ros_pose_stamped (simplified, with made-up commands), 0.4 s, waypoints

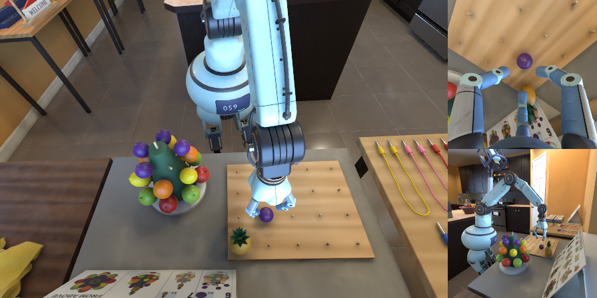R 518 -40 885, -1 2 -100, 100 -7 -1, 52, tips 0 -34 147, 30 17 146, -29 17 146. Base. Camera 721 -166 1426, -60 10 -80, 25 97 -7
pose: {position: {x: 0.5180, y: -0.0398, z: 0.8849}, orientation: {x: -0.731, y: -0.683, z: -0.004, w: 0.009}}
gripper: {position: 0.0522}
thumb: {thumb_x: 0.0000, thumb_y: -0.0342, thumb_z: 0.1467}
index: {index_x: 0.0296, index_y: 0.0172, index_z: 0.1464}
middle: {middle_x: -0.0291, middle_y: 0.0172, middle_z: 0.1464}
base: {forward: 0.0000, left: 0.0000, turn_left: 0.000}

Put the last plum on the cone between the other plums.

pose: {position: {x: 0.5203, y: -0.0326, z: 0.8064}, orientation: {x: -0.728, y: -0.686, z: -0.001, w: 0.001}}
index: {index_x: 0.0297, index_y: 0.0173, index_z: 0.1464}
middle: {middle_x: -0.0290, middle_y: 0.0172, middle_z: 0.1464}
base: {forward: 0.0000, left: 0.0001, turn_left: 0.000}
